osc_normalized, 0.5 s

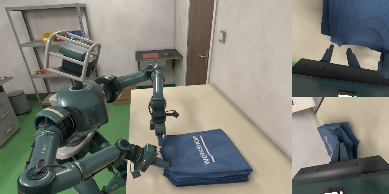R 510 -124 868, 78 34 -53, -48 -21 -85, 2. L 444 15 876, 1 2 -100, 38 -92 -2, 42. Base. Camera 654 -660 1467, -33 83 -44, 94 35 -6

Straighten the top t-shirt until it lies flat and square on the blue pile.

[0.000, 0.000, 0.000, 0.000, 0.000, 0.000, 1.00, 0.007, 0.004, -0.102, 0.000, 0.000, 0.000, 0.24, 0.000, 0.000, 0.000]
